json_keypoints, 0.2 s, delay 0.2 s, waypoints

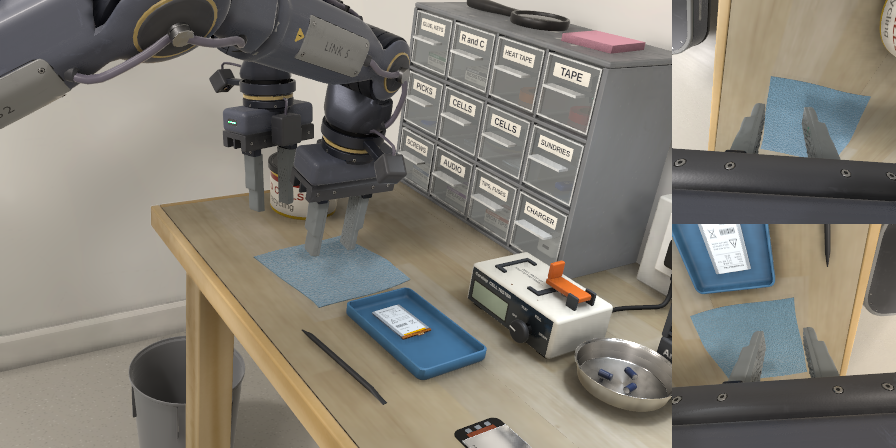R 619 -98 843, -2 14 -99, -100 -2 1, 38. L 605 34 845, 2 -14 -99, 97 23 -1, 38. Camera 199 -772 1234, 48 77 -42, 86 -50 9
{"right": {"points": [621.3, -115.2, 961.6, 648.6, -97.7, 842.4, 590.4, -98.8, 843.2]}, "left": {"points": [601.9, 50.6, 964.3, 632.7, 40.5, 845.2, 576.7, 27.5, 845.7]}}

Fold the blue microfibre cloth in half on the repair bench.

{"right": {"points": [627.0, -111.5, 939.1, 653.7, -90.8, 820.3, 595.8, -97.5, 820.4]}, "left": {"points": [606.2, 46.6, 939.6, 637.0, 33.7, 820.8, 580.1, 25.1, 820.9]}}
